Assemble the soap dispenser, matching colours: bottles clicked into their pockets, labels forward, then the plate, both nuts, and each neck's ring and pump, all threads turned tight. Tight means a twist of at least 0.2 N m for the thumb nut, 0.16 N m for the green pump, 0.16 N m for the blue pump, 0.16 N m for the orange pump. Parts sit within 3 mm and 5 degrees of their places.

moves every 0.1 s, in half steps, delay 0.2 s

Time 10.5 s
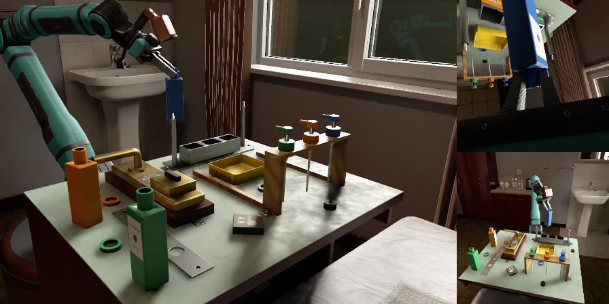C519 R465542525578563497504501600022

R579522468500458498500
R577522469502458500500
R571524470502460500500
R565526475500464500500
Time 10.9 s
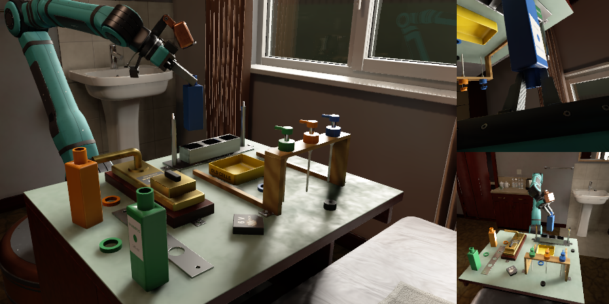C519 R478545519577562516479501598022

R547524482500474500500
R529520489500484500500
R512512496
hold
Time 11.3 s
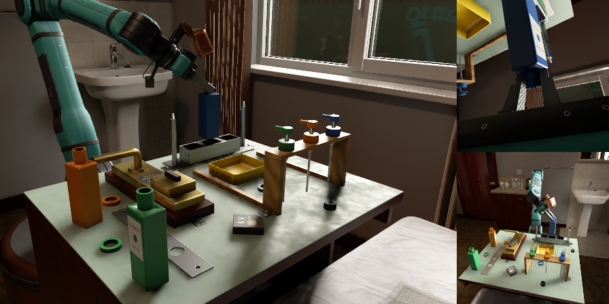C519 R488550516572563529463500593022

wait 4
R497496501
R495496502
hold
hold
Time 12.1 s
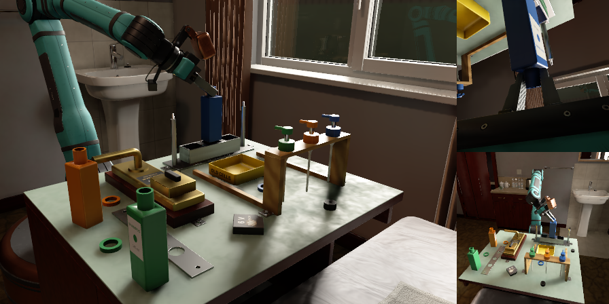C519 R488551515572563530462500592022

hold
R499500502
R499502502
R497508501
R497512501
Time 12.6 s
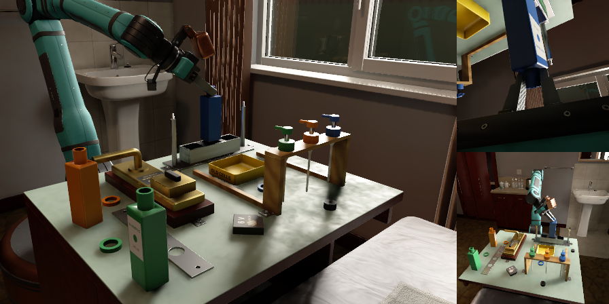C519 R488551516572563530462500592022

R497514501
R499512502
hold
hold
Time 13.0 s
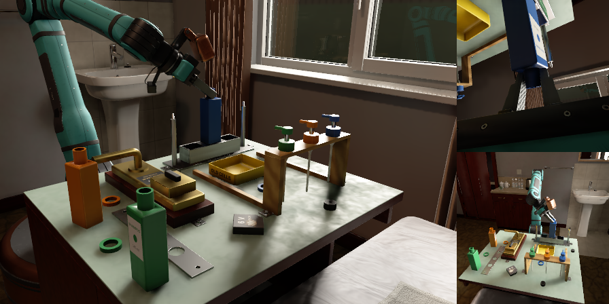C519 R488553516572563530462500592022

R497500501
hold
hold
hold
R499518502
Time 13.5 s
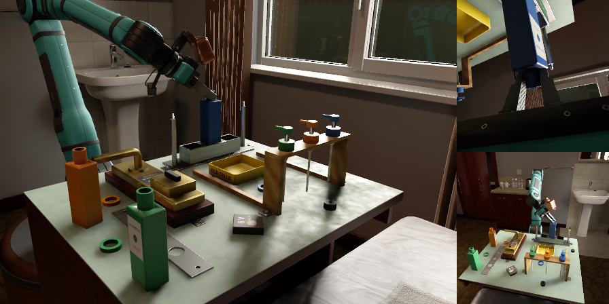C519 R488554516572563530462500592022

R499536502
R499546502
R500540500
R502534501
R503530503
